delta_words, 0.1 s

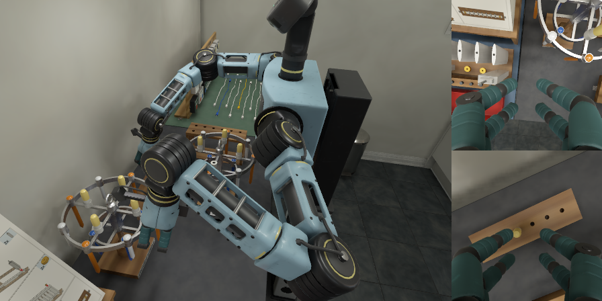R -269 715 821, -17 98 13, 54 -2 84, 32, tips 19 -24 131, 19 24 131, -19 24 131, -19 -24 131. L -122 503 344, -20 98 2, 7 -1 100, 23, tips 18 19 131, 19 -19 131, -19 -19 131, -19 20 131. Base. Camera 854, 3 61 79, 100 -4 0

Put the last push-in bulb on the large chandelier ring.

R left 27 down 37 near 8 tipnear 1 ccw 7 open 1t500499501i500501500m500500500r500500499 L right 0 tipaway 0 open 1t500500500i500500500m500500500r500500500 B500500500
